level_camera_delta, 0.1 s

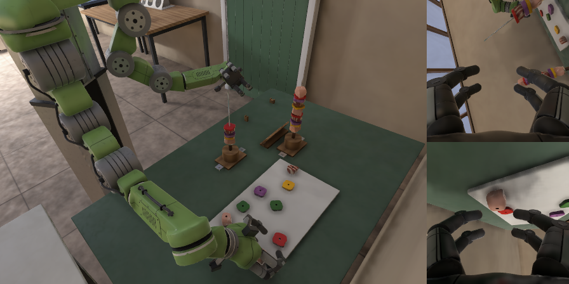R 90 618 317, 65 71 28, -40 -1 92, 48, tips 18 -32 131, 18 32 131, -18 31 130, -18 -31 131. L 59 456 876, 16 -28 -95, 60 79 -13, 60, tips 18 38 139, 18 -38 138, -18 -38 138, -18 38 139. Base. Camera 670, -5 65 76, 100 7 0

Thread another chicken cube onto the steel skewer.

R500518500500500500501t500499500i500500500m500500500r500501500 L500500500500500500499t500500500i500500500m500500500r500500500 B500500500
